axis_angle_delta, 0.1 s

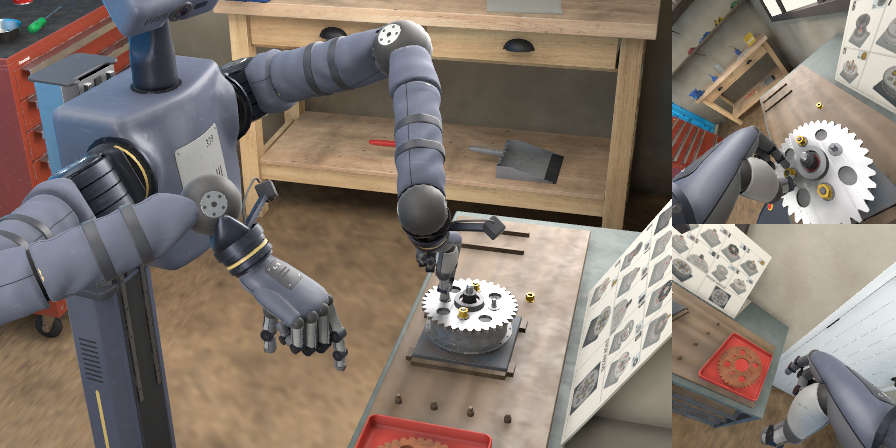R 460 -324 1102, 0 0 -100, 100 0 0, 56, tips 15 -1 125, 15 95 126, 6 44 74, -10 40 65, -22 39 59. L 508 77 970, 0 0 -100, 13 -99 0, 3, tips 16 -34 125, 15 -60 126, 6 -44 74, -9 -40 66, -21 -39 59. Base. Camera 939 -1208 1826, -38 79 -48, 91 42 -4

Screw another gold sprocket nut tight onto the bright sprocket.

right position: 0.0 0.0 0.0; gripper: 5.6; index: 0.0 0.0 0.0; middle: 0.0 0.0 -0.1; ring: 0.0 0.0 0.0; little: 0.1 0.0 0.0
left position: -0.1 0.1 0.0; rotation: 0.00 0.02 -1.00 24.5; gripper: 0.0; thumb: 0.0 -1.1 -0.4; index: 0.2 1.5 -0.5; middle: 0.0 0.0 -0.3; ring: 0.0 0.0 -0.3; little: 0.1 0.0 -0.3
base: 0.0 0.0 0.0
